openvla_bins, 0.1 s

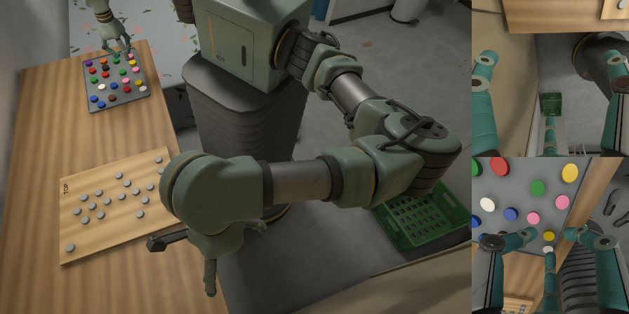R -464 -425 1067, 5 52 85, 99 -15 4, 41, tips 0 -29 147, 24 14 146, -24 14 147. L -26 161 487, 4 53 85, -75 -54 37, 142, tips 0 82 147, 71 -41 147, -71 -41 147. Base. Camera 1574, -4 -53 -85

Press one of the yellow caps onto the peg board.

126 122 138 128 124 122 74 128 128 128 128 128 128 128 128 128 128 128 128 128 128 128 255 128 128 128 128 128 128 128 128 128 128 128 128
